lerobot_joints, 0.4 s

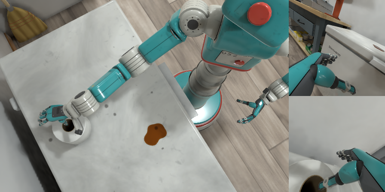R joints 42 38 11 62 -12 -61 53, 407 -495 974, 31 -26 -91, 25 -90 35, 63, tips 10 -8 81, 14 69 82, 3 70 83, -8 70 80, -19 69 67. L joints -35 46 -24 105 13 20 91, 182 107 817, 20 -93 -31, -96 -25 14, 63, tips 10 8 81, 14 -69 82, 3 -70 83, -8 -70 80, -19 -69 68. Torso joints 392. Camera 448 -182 1865, -22 -6 -97, -25 97 -1
{"right_j1.pos": 42.3, "right_j2.pos": 38.4, "right_j3.pos": 11.4, "right_j4.pos": 62.0, "right_j5.pos": -12.0, "right_j6.pos": -60.9, "right_j7.pos": 53.2, "right_grip.pos": 100, "right_thumb_x.pos": 9.9, "right_thumb_y.pos": -7.7, "right_thumb_z.pos": 81.3, "right_index_x.pos": 13.8, "right_index_y.pos": 69.2, "right_index_z.pos": 82.2, "right_middle_x.pos": 2.6, "right_middle_y.pos": 69.9, "right_middle_z.pos": 82.7, "right_ring_x.pos": -8.2, "right_ring_y.pos": 70.4, "right_ring_z.pos": 80.2, "right_little_x.pos": -18.6, "right_little_y.pos": 68.9, "right_little_z.pos": 67.5, "left_j1.pos": -34.7, "left_j2.pos": 45.7, "left_j3.pos": -23.9, "left_j4.pos": 105.4, "left_j5.pos": 12.6, "left_j6.pos": 19.6, "left_j7.pos": 90.9, "left_grip.pos": 100, "left_thumb_x.pos": 9.9, "left_thumb_y.pos": 7.6, "left_thumb_z.pos": 81.4, "left_index_x.pos": 13.9, "left_index_y.pos": -69.4, "left_index_z.pos": 82.1, "left_middle_x.pos": 2.6, "left_middle_y.pos": -69.7, "left_middle_z.pos": 82.7, "left_ring_x.pos": -8.3, "left_ring_y.pos": -70.2, "left_ring_z.pos": 80.2, "left_little_x.pos": -18.6, "left_little_y.pos": -68.6, "left_little_z.pos": 67.6, "t1.pos": 391.6}

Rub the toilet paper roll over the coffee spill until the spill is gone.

{"right_j1.pos": 42.4, "right_j2.pos": 36.3, "right_j3.pos": 10.1, "right_j4.pos": 51.9, "right_j5.pos": -16.3, "right_j6.pos": -51.6, "right_j7.pos": 58.4, "right_grip.pos": 100, "right_thumb_x.pos": 9.8, "right_thumb_y.pos": -7.6, "right_thumb_z.pos": 81.3, "right_index_x.pos": 13.7, "right_index_y.pos": 69.2, "right_index_z.pos": 82.4, "right_middle_x.pos": 2.6, "right_middle_y.pos": 69.8, "right_middle_z.pos": 82.7, "right_ring_x.pos": -8.3, "right_ring_y.pos": 70.0, "right_ring_z.pos": 80.3, "right_little_x.pos": -18.6, "right_little_y.pos": 68.6, "right_little_z.pos": 67.6, "left_j1.pos": -34.7, "left_j2.pos": 45.7, "left_j3.pos": -23.9, "left_j4.pos": 105.4, "left_j5.pos": 12.6, "left_j6.pos": 19.6, "left_j7.pos": 90.9, "left_grip.pos": 100, "left_thumb_x.pos": 9.9, "left_thumb_y.pos": 7.6, "left_thumb_z.pos": 81.4, "left_index_x.pos": 13.9, "left_index_y.pos": -69.4, "left_index_z.pos": 82.1, "left_middle_x.pos": 2.6, "left_middle_y.pos": -69.7, "left_middle_z.pos": 82.7, "left_ring_x.pos": -8.3, "left_ring_y.pos": -70.2, "left_ring_z.pos": 80.2, "left_little_x.pos": -18.6, "left_little_y.pos": -68.6, "left_little_z.pos": 67.6, "t1.pos": 391.6}
